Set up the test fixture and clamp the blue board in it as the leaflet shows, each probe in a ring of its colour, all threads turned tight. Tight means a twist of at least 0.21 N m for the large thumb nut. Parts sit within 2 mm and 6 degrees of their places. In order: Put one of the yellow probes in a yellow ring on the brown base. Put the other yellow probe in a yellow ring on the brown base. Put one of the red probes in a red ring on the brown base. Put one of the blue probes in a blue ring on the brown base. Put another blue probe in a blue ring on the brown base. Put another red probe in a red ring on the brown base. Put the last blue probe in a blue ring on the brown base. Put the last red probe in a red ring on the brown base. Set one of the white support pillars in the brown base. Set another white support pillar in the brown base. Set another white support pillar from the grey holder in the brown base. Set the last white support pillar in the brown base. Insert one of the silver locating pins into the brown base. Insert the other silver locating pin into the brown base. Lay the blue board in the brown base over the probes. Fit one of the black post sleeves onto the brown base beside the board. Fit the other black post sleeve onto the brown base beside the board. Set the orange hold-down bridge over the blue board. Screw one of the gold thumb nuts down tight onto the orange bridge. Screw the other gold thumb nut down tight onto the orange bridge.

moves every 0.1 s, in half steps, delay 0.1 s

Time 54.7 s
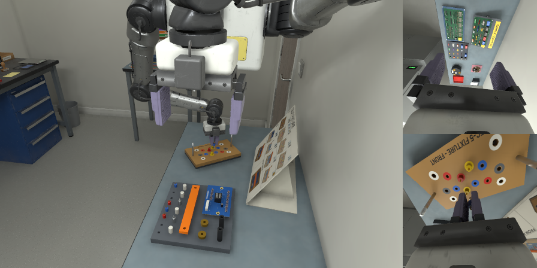C530 R514677531500600499599501516010e435609537 L499548336500600500597500477094e570498377

R510528512501510498500
R503522504
R500514500
hold
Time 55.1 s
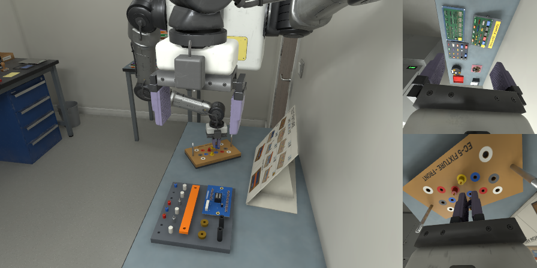C530 R516682533500600500599500510010e439608539 L499548336500600500597500477094e570498377

R498502499
R500502500
hold
hold
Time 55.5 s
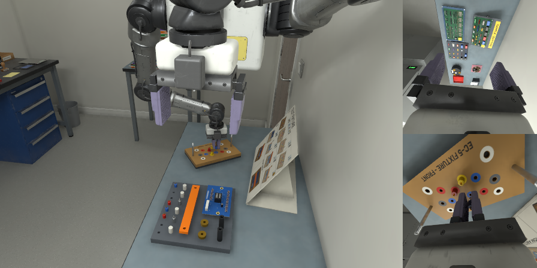C530 R516683533500600500599500510010e439609539 L499548336500600500597500477094e570498377

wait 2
R500502500
R500506500
R502510501
R502512501
R500510500
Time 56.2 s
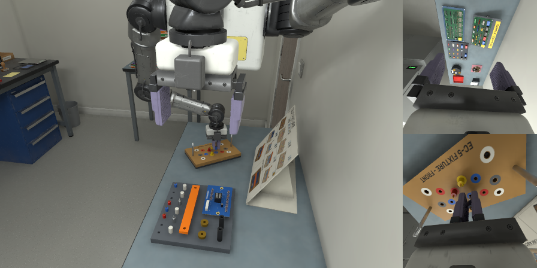C530 R516684533500600500599500510010e440609538 L499548336500600500597500477094e570498377

R498510499
R500512500
R500512500
R500512500
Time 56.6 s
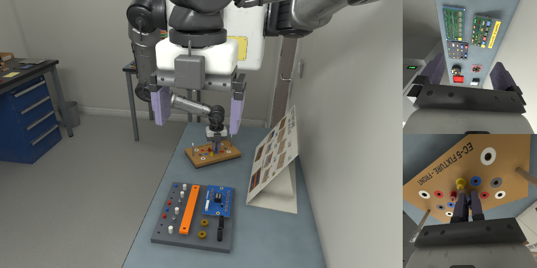C530 R516687533500600500599500510010e440609538 L499548336500600500597500477094e570498377

R500512500
R500508500
hold
R500502500
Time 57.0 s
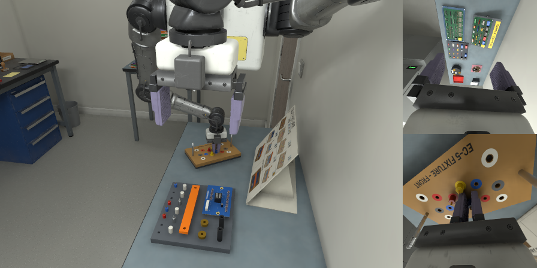C530 R516689533500600500599500510010e441610537 L499548336500600500597500477094e570498377

hold
hold
R500500500
hold
hold
hold
R500500500500500500510
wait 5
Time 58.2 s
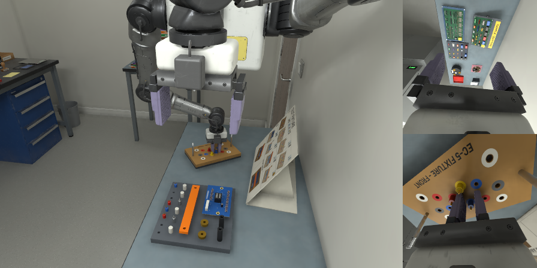C530 R516689533500600500599500510020e441610537 L499548336500600500597500477094e570498377

R500496500
R500484500
R497470496
R490456488500502500500
R479454471500504500500
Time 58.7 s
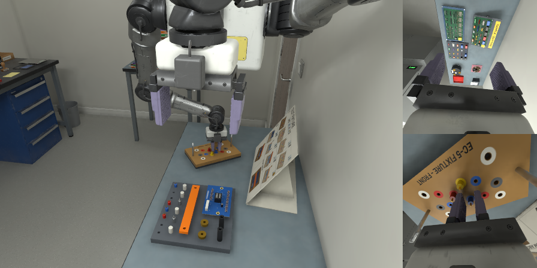C530 R516685533500600500599500510020e440609538 L499548336500600500597500477094e570498377

R462464444500506500500
R448480423499508502500e451504474
R441492414499510502500e449506464
R441498414500510500500e452504463
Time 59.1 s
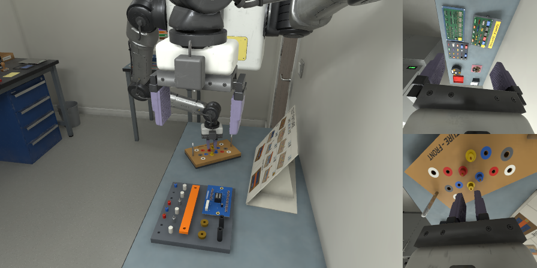C530 R509678523500600500600500506020e432608537 L499548336500600500597500477094e570498377

R441500414500510500500e455502465
R441502414500510500500e458502464
R441502414500510500500e459500462
R442500413499510502500e462498461
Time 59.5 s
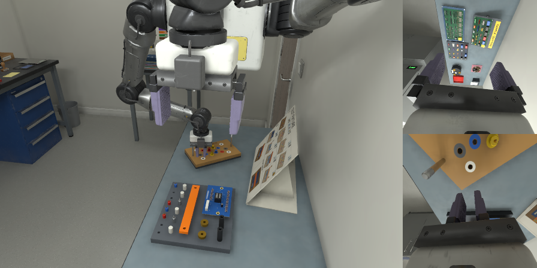C530 R498677507500600500600500500020e422609529 L499548336500600500597500477094e570498377

R441500414499510502500e464498461
R443500415500510500500e464498461
R441500414500510500500e465498459
R446502419500510500500e469496461
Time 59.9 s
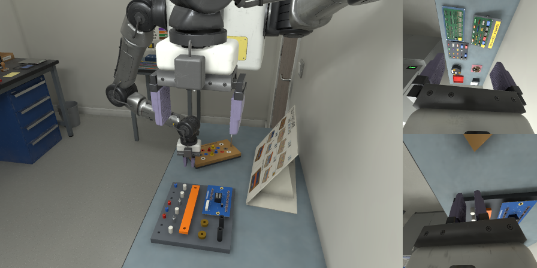C530 R484678486500600500600500491020e414608521 L499548336500600500597500477094e570498377

R453504432500508500500e474496464
R463508446500506500500
R475518466
R489524483
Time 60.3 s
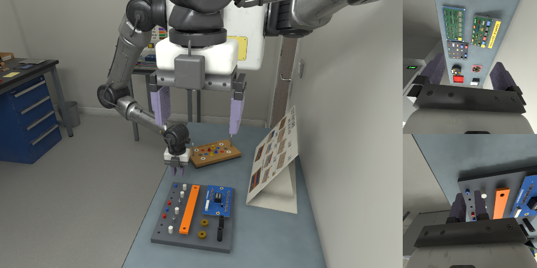C530 R474678471500600500599500485020e409608513 L499548336500600500597500477094e570498377

R497522494
R500514500
R499508502
hold
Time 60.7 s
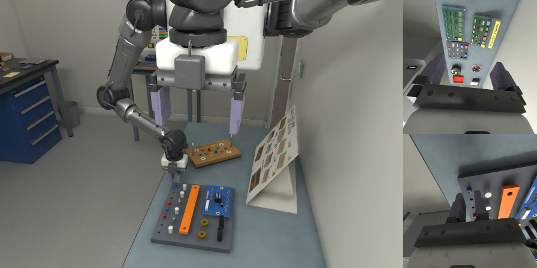C530 R473683469500600500599500485020e409608511 L499548336500600500597500477094e570498377

hold
R500500500
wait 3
R500508500
R499516502
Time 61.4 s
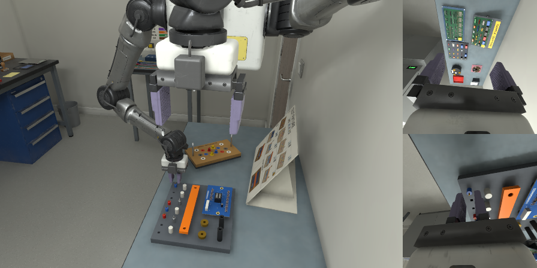C530 R473683469500600500599500485020e409608512 L499548336500600500597500477094e570498377

R499522502
R499526502
R500524500
R500518500
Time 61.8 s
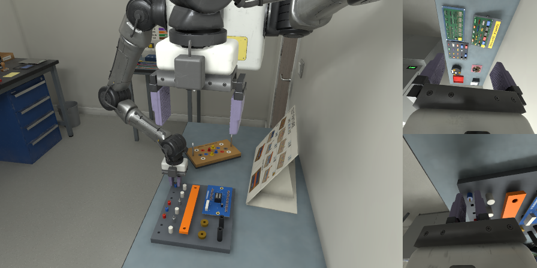C530 R473688470500600500599500485020e410609511 L499548336500600500597500477094e570498377

R498512499
R498508499
hold
R500502500
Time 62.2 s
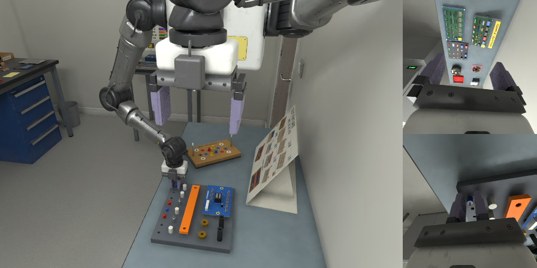C530 R472690469500600500599500485020e411610511 L499548336500600500597500477094e570498377

hold
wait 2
R500500500500502500486
hold
R500500500500500500500
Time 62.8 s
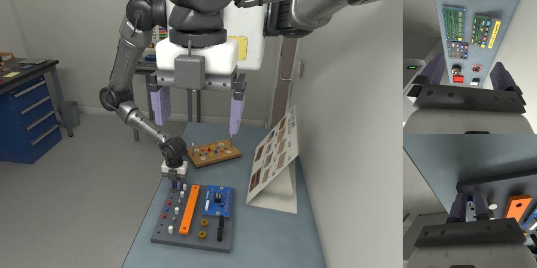C530 R472691469500600500599500485020e411610511 L499548336500600500597500477094e570498377

hold
hold
hold
R500492500
R500480500
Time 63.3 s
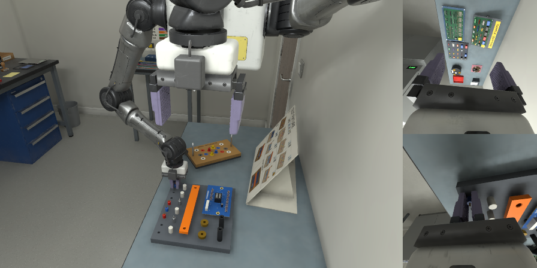C530 R472691469500600500599500485011e411610511 L499548336500600500597500477094e570498377

R503466506
R509452514
R521450534
R534460559e505494534
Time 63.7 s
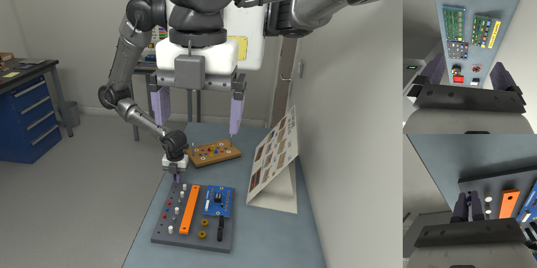C530 R474682471500600500599500485011e410608513 L499548336500600500597500477094e570498376

R547478582e516496542
R551490588e525498547
R552498589e530496550
R550500590e533496549
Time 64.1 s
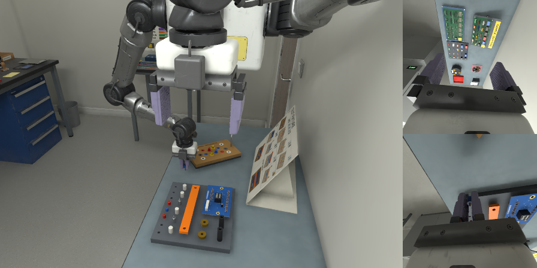C530 R483678488500600500599500485011e413607522 L499548336500600500597500477094e570498377

R550500590e533494549
R551500588e534494547
R552500589e537492545
R551500591e537492545
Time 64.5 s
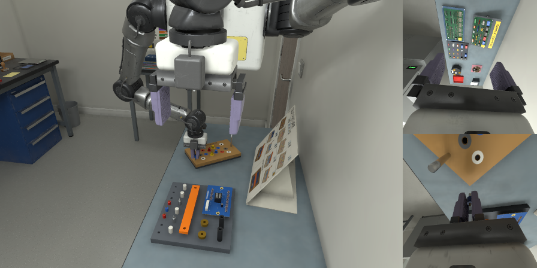C530 R494678507500600500599500485011e420606532 L499548336500600500597500477094e570498377

R544502583e536492539
R539504571e532492533
R531508553e527496521
R519518533500502500500
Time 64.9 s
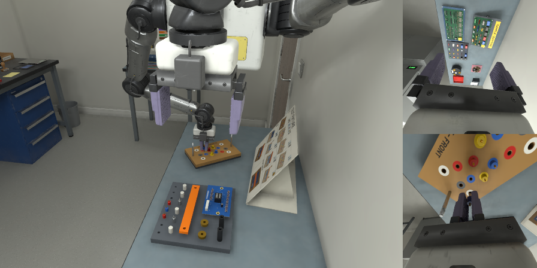C530 R503679524500600500599500485011e427605540 L499548336500600500597500477094e570498377

R509522516
R504518505
R500512500
R498506499
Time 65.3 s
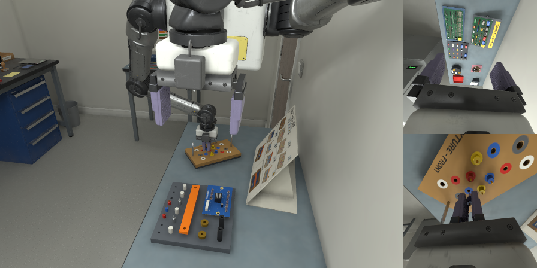C530 R505683527500600500599500484011e431605542 L499548336500600500597500477094e570498377

R500502500
hold
hold
R500500500
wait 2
R500502500
R497506501
R497510501
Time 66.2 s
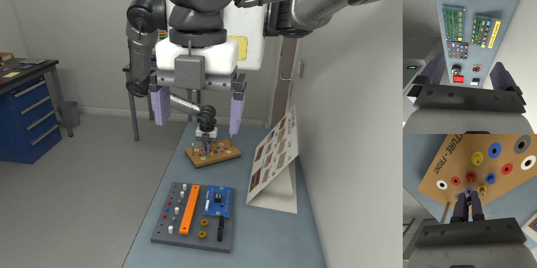C530 R504683527500600500599500484011e431605541 L499548336500600500597500477094e570498377

R497512501
R500512500
R500512500
R500510500
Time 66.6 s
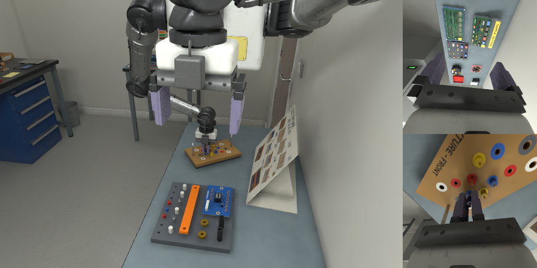C530 R504686527500600500599500484011e431605541 L499548336500600500597500477094e570498377

R500510500
R500512500
R498512499
R498508499
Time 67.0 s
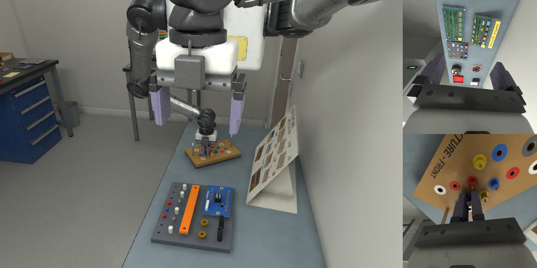C530 R504688527500600500599500484011e432606540 L499548336500600500597500477094e570498377

hold
hold
R500500500
hold
hold
hold
R500500500500500500510
R500500500500500500508
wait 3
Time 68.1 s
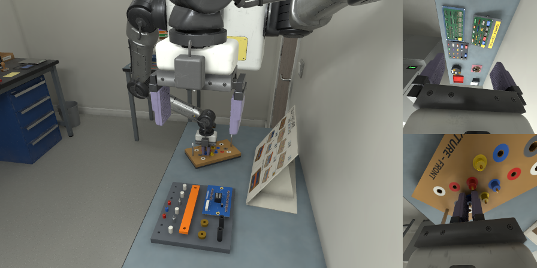C530 R504689527500600500599500484013e432606540 L499548336500600500597500477094e570498377

hold
R500496500
R500486500
R497472496
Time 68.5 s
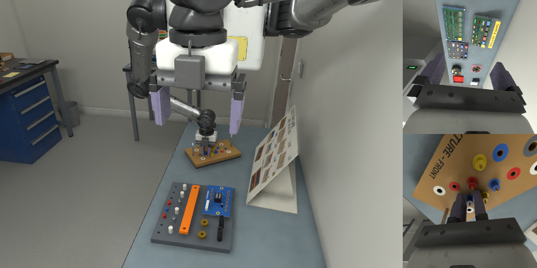C530 R504688527500600500599500484019e432606540 L499548336500600500597500477094e570498377

R492456485
R485452465
R473464436
R463480412e464512461
